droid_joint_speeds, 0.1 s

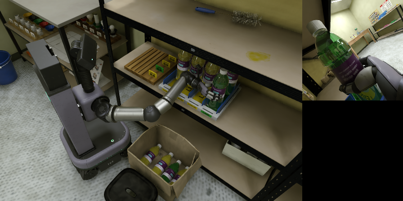R joints 116 54 78 71 11 97 -16, 583 -505 724, 73 -68 -4, -68 -73 1, 57, tips 12 5 105, 17 74 105, 3 75 105, -11 76 102. Torso joints 196. Base. Camera -167 -947 1521, 39 55 -74, 82 -58 0

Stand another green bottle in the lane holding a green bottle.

[-0.04, 0.04, -0.04, 0.05, -0.03, 0.00, 0.03, 0.49, -0.004, -0.050, 0.015, -0.001, 0.032, 0.008, 0.000, 0.000, 0.000, 0.000, 0.000, 0.000, 0.000, 0.000, 0.000, 0.00]
